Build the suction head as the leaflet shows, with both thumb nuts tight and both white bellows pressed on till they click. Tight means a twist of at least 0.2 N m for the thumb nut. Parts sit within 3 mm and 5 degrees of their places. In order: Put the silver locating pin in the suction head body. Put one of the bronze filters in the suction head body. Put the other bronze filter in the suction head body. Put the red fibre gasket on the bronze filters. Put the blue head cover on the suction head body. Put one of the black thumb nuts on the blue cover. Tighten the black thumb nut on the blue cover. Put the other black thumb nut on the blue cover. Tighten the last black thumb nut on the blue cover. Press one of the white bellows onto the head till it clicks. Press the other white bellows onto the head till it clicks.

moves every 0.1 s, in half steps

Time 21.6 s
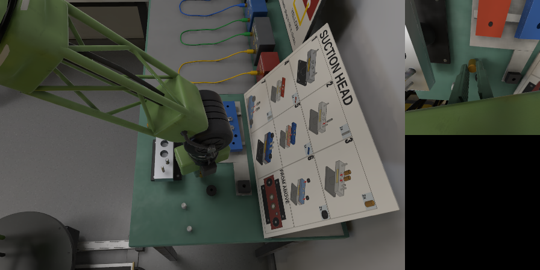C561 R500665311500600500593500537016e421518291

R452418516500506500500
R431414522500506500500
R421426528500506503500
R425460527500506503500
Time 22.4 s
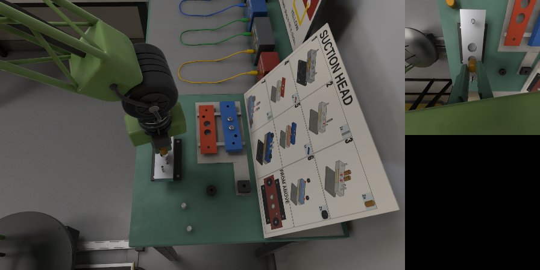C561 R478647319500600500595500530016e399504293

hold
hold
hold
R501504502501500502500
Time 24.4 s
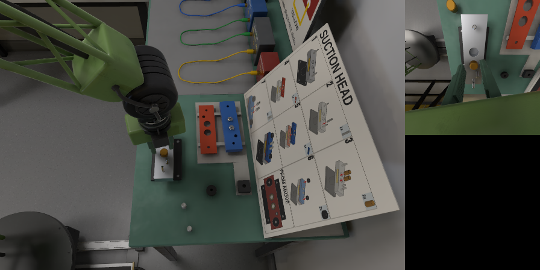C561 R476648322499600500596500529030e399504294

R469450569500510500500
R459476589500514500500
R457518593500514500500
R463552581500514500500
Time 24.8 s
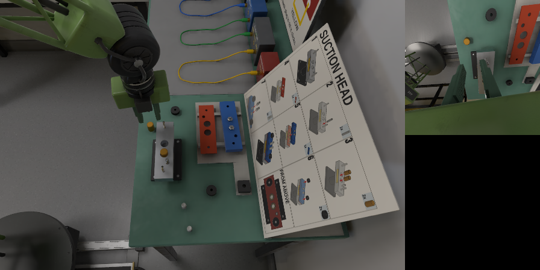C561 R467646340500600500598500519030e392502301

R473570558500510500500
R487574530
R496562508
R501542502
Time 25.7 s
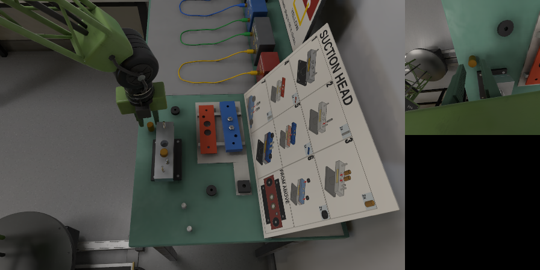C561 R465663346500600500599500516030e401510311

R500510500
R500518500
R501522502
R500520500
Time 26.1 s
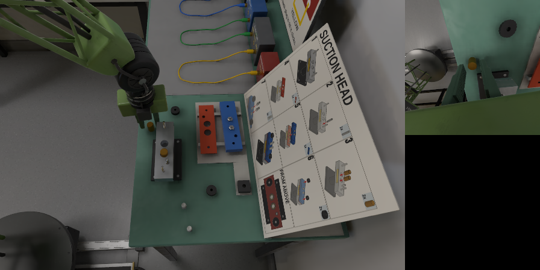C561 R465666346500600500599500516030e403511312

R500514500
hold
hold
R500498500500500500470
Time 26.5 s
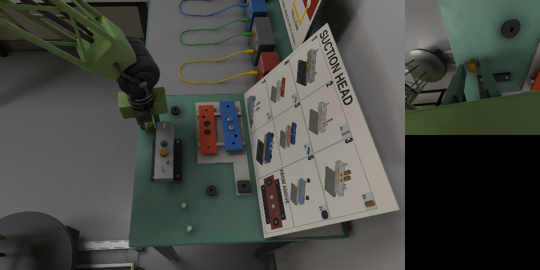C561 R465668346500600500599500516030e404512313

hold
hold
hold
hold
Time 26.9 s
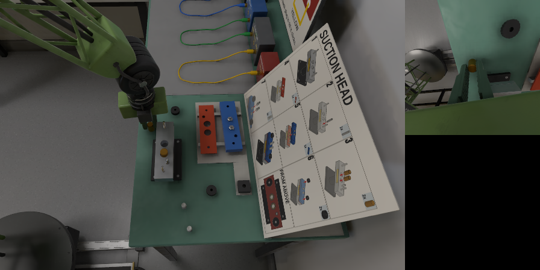C561 R465668346500600500599500516016e404512313

hold
R500498500
R500488500
R500470500500502500500
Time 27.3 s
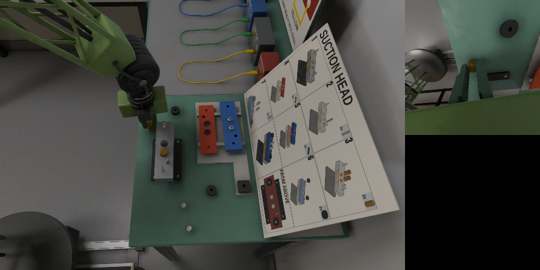C561 R465666346500600500599500516016e403511312

R500444500500504500500
R500426497500506500500
R508422484500508500500
R519434468500510500500
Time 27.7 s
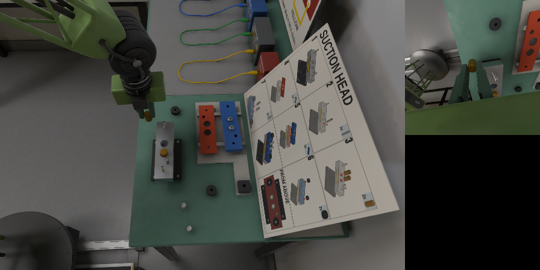C561 R466650344500600500599500511016e395505307

R533456445498510501500
R546476428498508501500
R545494431500508500500
R533508445500506500500
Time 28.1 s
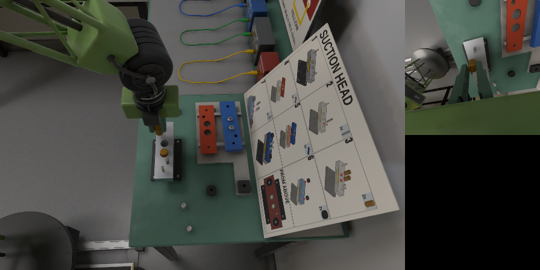C561 R475646330500600500600500504016e396504298

R521518464500504500500
R511520482
R504512492499502498500
hold
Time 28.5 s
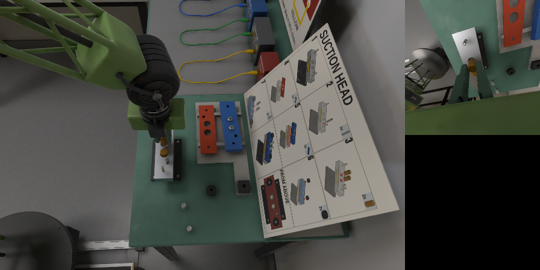C561 R477649326500600500600500502016e400505296

hold
hold
R501504502
R500508503
R498514501
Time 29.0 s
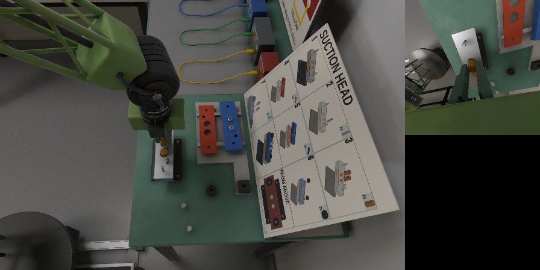C561 R477650326500600500600500502016e400505297

R499516498
R500518500
R501518502
R501512502
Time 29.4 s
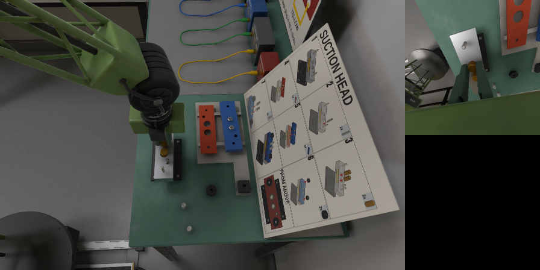C561 R477654326500600500600500502016e402507298

R500504500
hold
hold
R500502500500500500513
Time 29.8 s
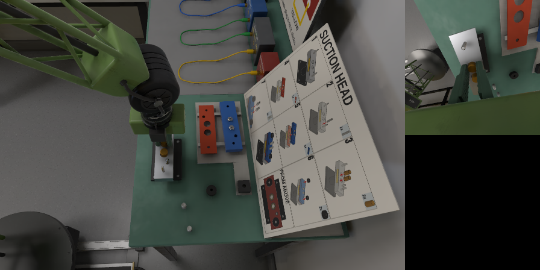C561 R477654326500600500600500502016e402507298

hold
hold
hold
R500490500
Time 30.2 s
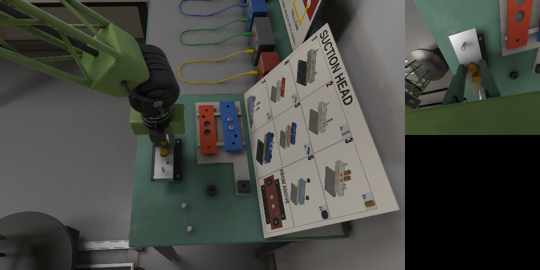C561 R477654326500600500600500502029e403507298

R500472500
R505452504
R514436509
R532452523
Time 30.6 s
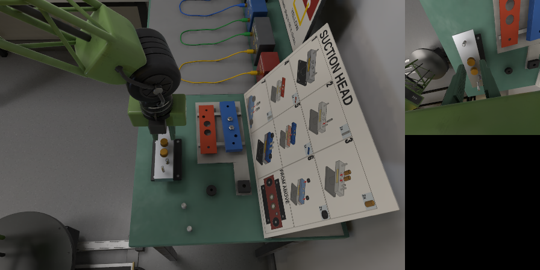C561 R479645327500600500600500502029e398504296

R561490541500498500500
R581530554
R585558556
R575566553
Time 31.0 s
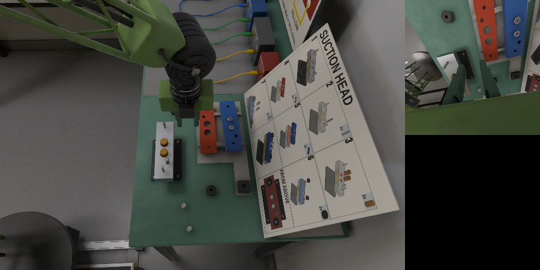C561 R492646336500600500600500503029e410513303

R561568544500498500500
R542556529
R528542517
R513524508
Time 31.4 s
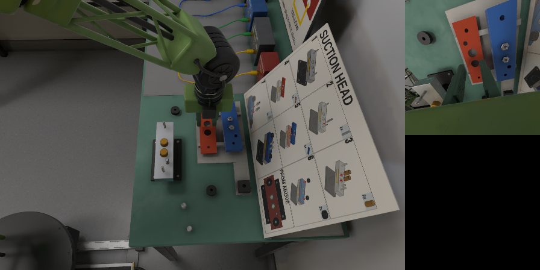C561 R504661344499600499600501504029e422524310

R504510502
hold
hold
R500512500500500500524
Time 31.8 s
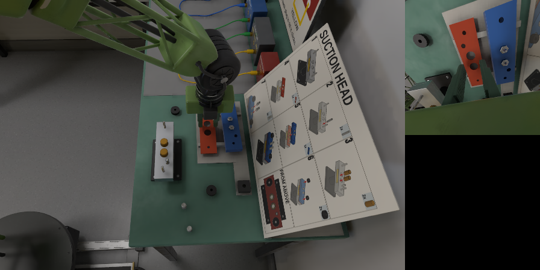C561 R505662345500600500600500504029e423524310

R500522500
R501528502
R498522501
R498514501
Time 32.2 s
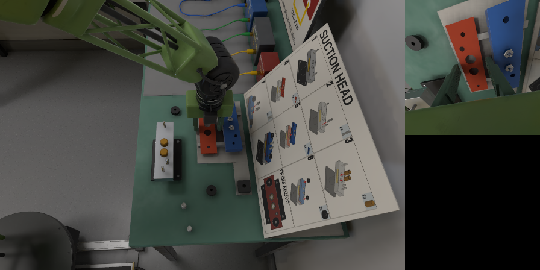C561 R505666345500600500600500504053e425527311

hold
hold
R500500500500500500460
R500500500500500500460
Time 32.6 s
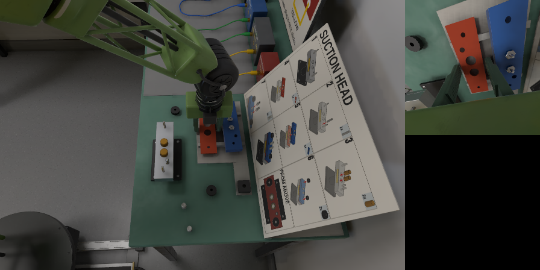C561 R505668345500600500600500504046e426527311

R500500500500500500460
R500500500500500500490
R500500500500500500490
R500500500500500500490
hold
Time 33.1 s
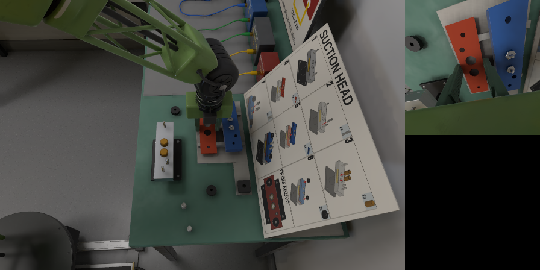C561 R505668345500600500600500504043e426527311

R500490500500490500500
R500476500500476500500
R499464498502454499500
R500456500500434500500
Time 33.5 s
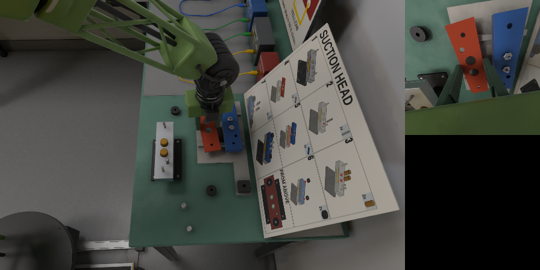C561 R505664345500600500598500517043e423525310

R502452499500426500500
R500454500500426500500
R496456495500426500500
R488458491500424500500
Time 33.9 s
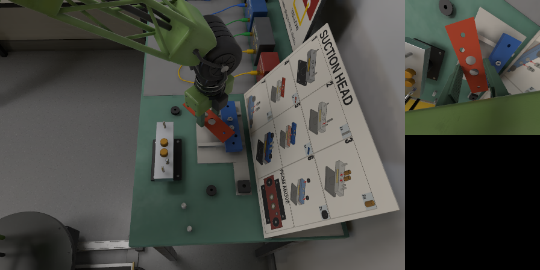C561 R504653345500600500569500573043e419520308

R481464484500424500500
R474468479500426500500
R472474476500426500500
R469478476498426501500
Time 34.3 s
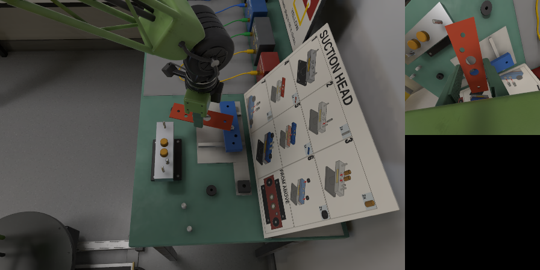C561 R499646340501600501518499598043e412514304

R468482474498424501500
R467484473500424500500
R465486471500426500500
R465488471500426500500
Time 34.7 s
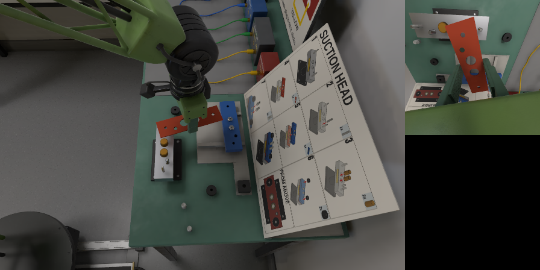C561 R492642334500600500461500592043e405509300

R467492473500424500500
R465494471500424500500
R464498472500426500500
R465502471500426500500
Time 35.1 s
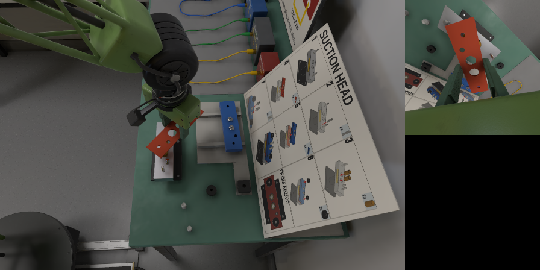C561 R484641328500600501417500555043e399505296

R467510473498424501500
R469516476498428501500
R480520483500442500500
R490518490500460500500
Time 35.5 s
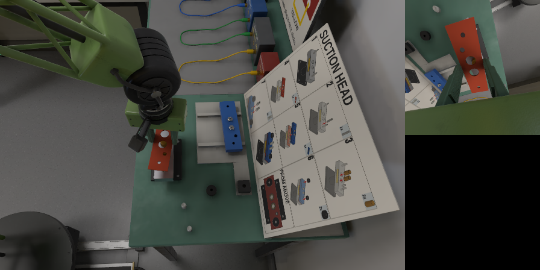C561 R478644323500600501400500506043e397503294

R498512497500478500500
hold
hold
hold
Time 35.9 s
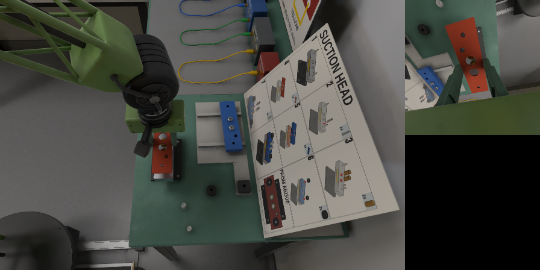C561 R477645322500600501400500496043e397503294

R500504500
R500510500499500498500
R500514500
R500514500
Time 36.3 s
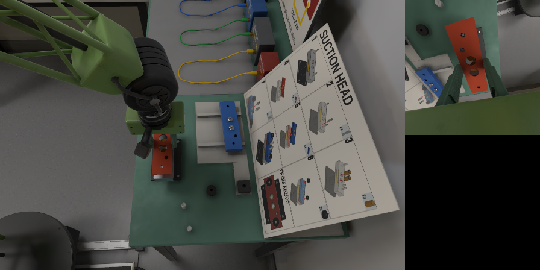C561 R477648322500600500400500496043e398504294

R500520500
R500528500
R500528500
R500522500
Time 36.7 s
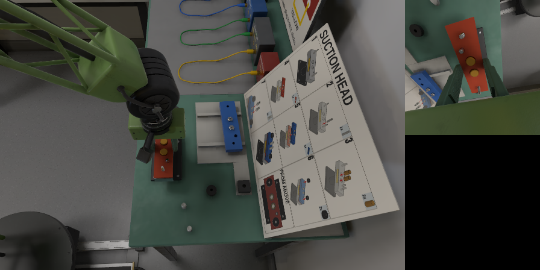C561 R477653322500600500400500496043e402506295

R500512500
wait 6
R500504500
hold
hold
R500504500500500500513
hold
hold
hold
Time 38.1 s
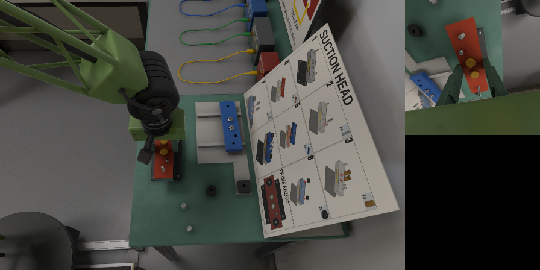C561 R477654322500600500400500496043e402506296

hold
hold
hold
hold
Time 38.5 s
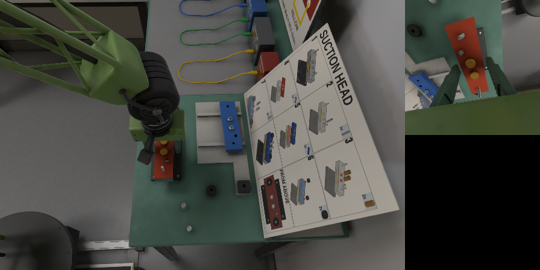C561 R477655322500600500400500496056e403507296

R501492502
R501478502
R517468510
R545462523500498500500
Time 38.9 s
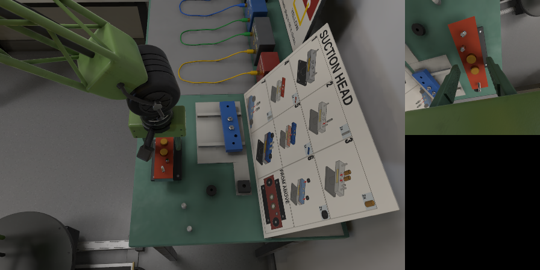C561 R479650323500600500400500496056e401506295

R570472540
R585488546500498500500
R593508550500498500500
R593520553500498500500
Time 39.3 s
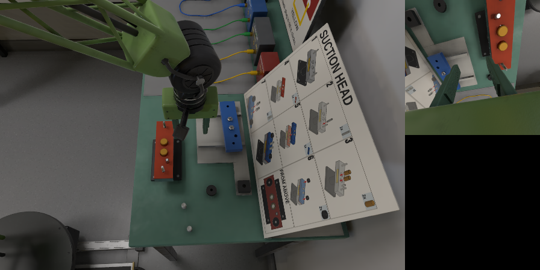C561 R494647331500600500400500495056e411513300

R590528552500496500500
R587536549
R576540541
R557540529502498499500
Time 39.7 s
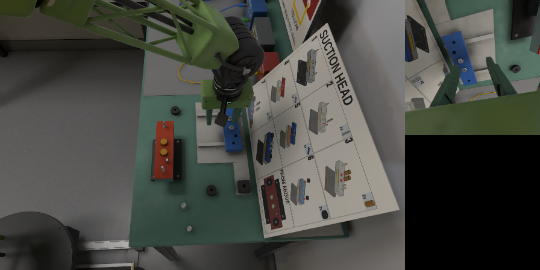C561 R515654343499600499400499493056e426526308

R537534519
R521530512
R509520506
hold
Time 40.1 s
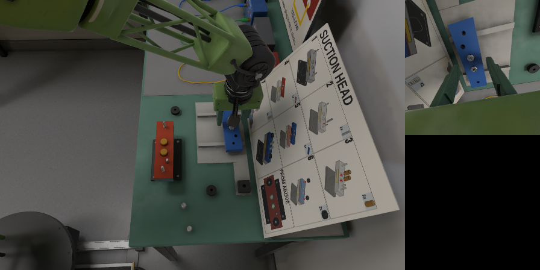C561 R521661346499600500400499492056e432532311

hold
hold
hold
hold
R500498500
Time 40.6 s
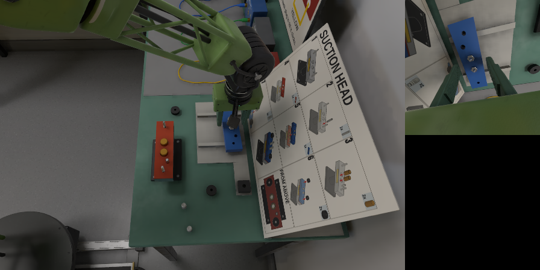C561 R521661346500600500400500492056e432532311

hold
hold
hold
R500512500
R499524498
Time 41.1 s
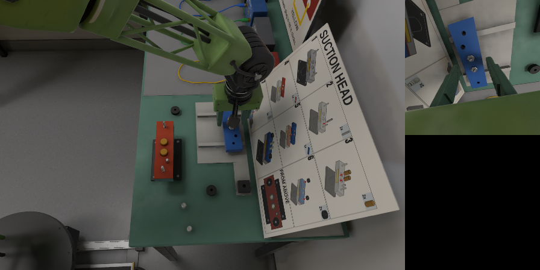C561 R521661346500600500400500492056e432533311

R500530500
R500524500
R500516500
hold
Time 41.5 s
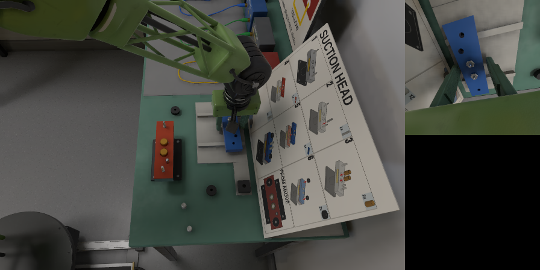C561 R521667346500600500400500492056e434535312

R500500500
hold
R500500500499500498460
R500500500499500498460
R500500500500500500460
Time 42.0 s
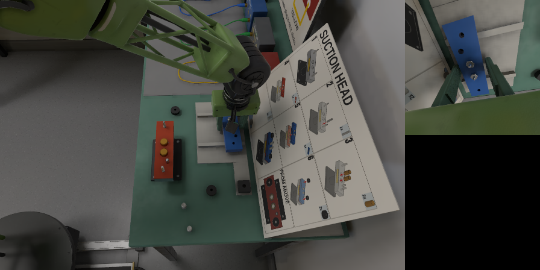C561 R521667346500600500400500492046e434535312

R500500500500500500460
R500500500500500500490
R500500500500500500490
R500498500500500500490
